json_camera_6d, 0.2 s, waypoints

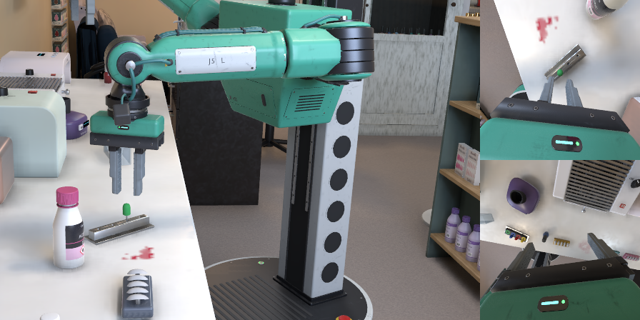R -426 -383 1779, -5 96 28, -54 -27 80, 110. L -187 44 1092, -5 96 28, -99 -8 9, 25. Base. Camera 1218, 5 -96 -28
{"right": {"position": [-0.426, -0.383, 1.779], "rotation": [-0.843, 0.113, -0.526, -0.535, -0.265, 0.802], "gripper": 0.110}, "left": {"position": [-0.187, 0.044, 1.092], "rotation": [-0.113, 0.277, -0.954, -0.992, -0.083, 0.093], "gripper": 0.025}, "base": [0.000, 0.000, 0.000]}

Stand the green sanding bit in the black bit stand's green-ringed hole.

{"right": {"position": [-0.426, -0.383, 1.779], "rotation": [-0.843, 0.112, -0.526, -0.536, -0.265, 0.802], "gripper": 0.110}, "left": {"position": [-0.186, 0.048, 1.083], "rotation": [-0.113, 0.279, -0.954, -0.992, -0.082, 0.093], "gripper": 0.025}, "base": [0.000, 0.000, 0.000]}
